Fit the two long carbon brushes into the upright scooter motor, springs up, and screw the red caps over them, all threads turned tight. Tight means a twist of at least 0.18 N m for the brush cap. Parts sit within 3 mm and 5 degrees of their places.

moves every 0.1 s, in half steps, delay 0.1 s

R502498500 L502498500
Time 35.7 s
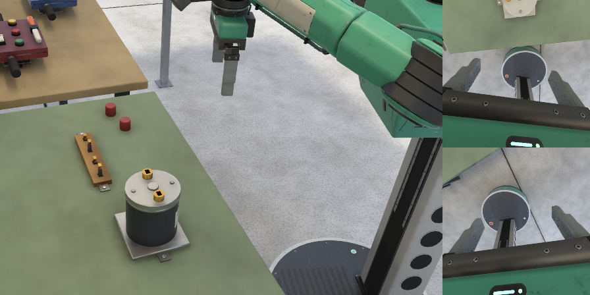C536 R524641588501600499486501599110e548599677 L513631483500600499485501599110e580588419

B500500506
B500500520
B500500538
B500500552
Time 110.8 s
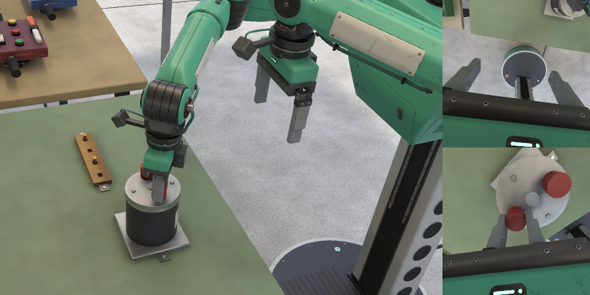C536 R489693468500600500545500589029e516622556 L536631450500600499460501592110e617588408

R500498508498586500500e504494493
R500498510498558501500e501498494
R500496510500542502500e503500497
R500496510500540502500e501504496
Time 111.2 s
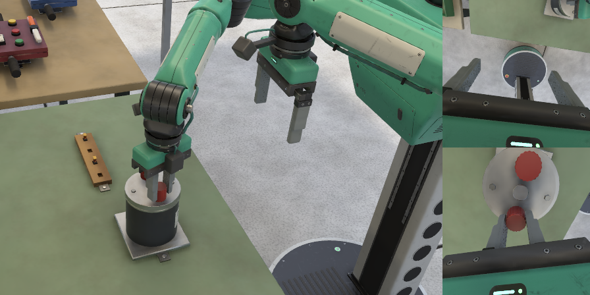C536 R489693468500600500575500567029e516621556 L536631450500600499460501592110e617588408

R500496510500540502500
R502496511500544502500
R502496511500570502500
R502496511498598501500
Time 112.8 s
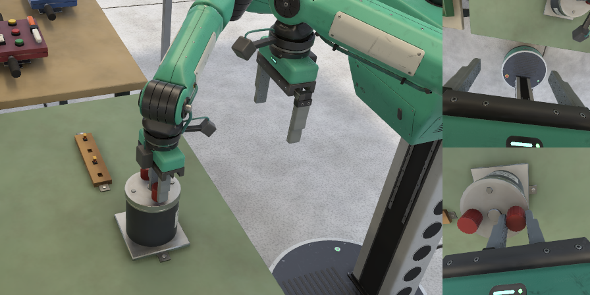C536 R488694468500600499532499405029e518616555 L536631450500600499460501592110e618588408

R506496510500616500500
R504496509498616500500
R504496507498616501500
R504496507498616501500
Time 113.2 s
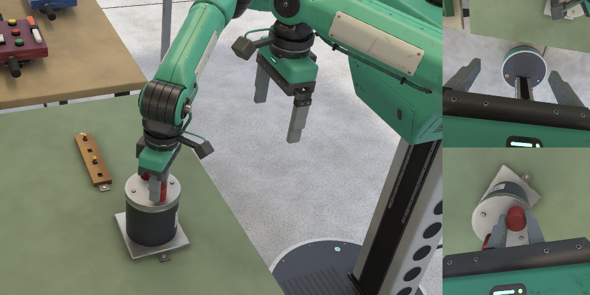C536 R488694468500600500443500418029e519614554 L536631451500600499460501592110e618588408

R504496507498614501500
R503496505498614501500e513488489
R503496505496616501500
R503494505497608503500
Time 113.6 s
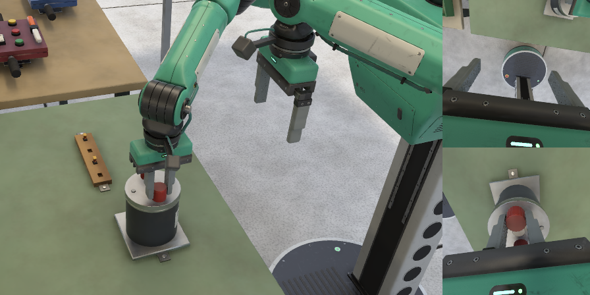C536 R488694469501600500403501474029e521611552 L536631451500600499460501592110e617588408

R501494504497570503500
R501494504500528502500
hold
R501494504500502502500
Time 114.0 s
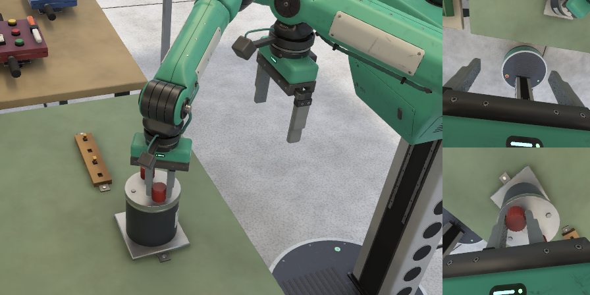C536 R489694469501600500400501505029e521609552 L536631451500600499460501592110e618588408

hold
hold
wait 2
R501494504500498502512
R501494504500490502500
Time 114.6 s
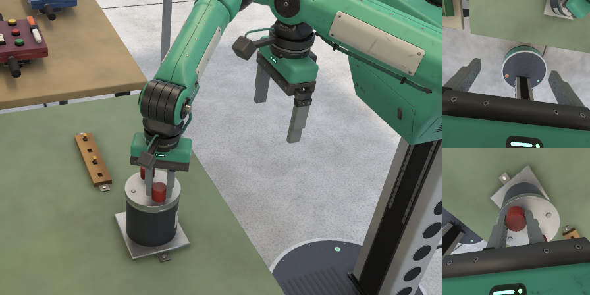C536 R488694469501600500400501505037e521609552 L536631451500600499460501592110e618588408

R501496504501454502500
R501500502502414500500
R501500502502392500500
R501500504502386500500
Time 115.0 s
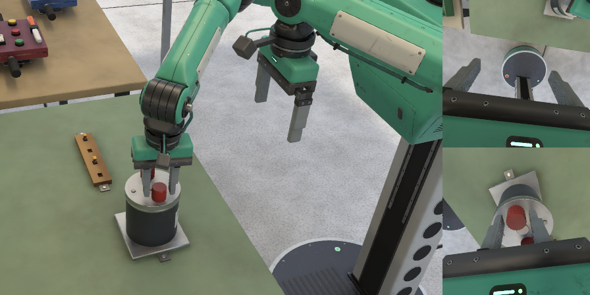C536 R488693469500600500416500446041e520611553 L536631451500600499460501592110e617588408

R503500503502386500500
R503498503502386499500
R503498503502386499500
R501500504502386500500
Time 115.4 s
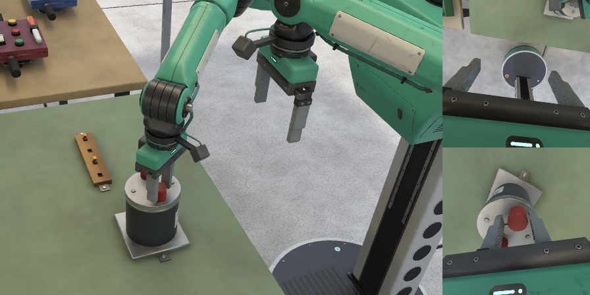C536 R488694469500600500472500404041e518615554 L536631451500600499460501592110e617588408

R501498504502386500500e498514500
R501498504502386500500
R501498502502386500500
R503500503502384499500
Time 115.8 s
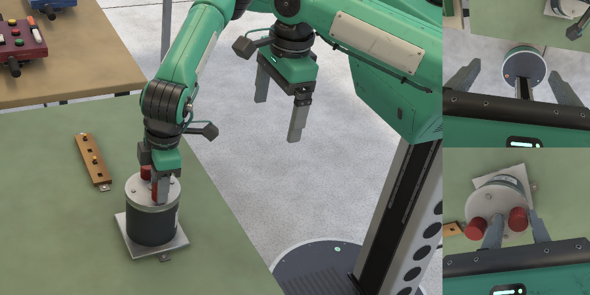C536 R488694469500600500560500420041e517617555 L536631451500600499460501592110e618588408

R501498502502384499500
R501498502502386499500
R501498502500386500500
R503498503500386500500
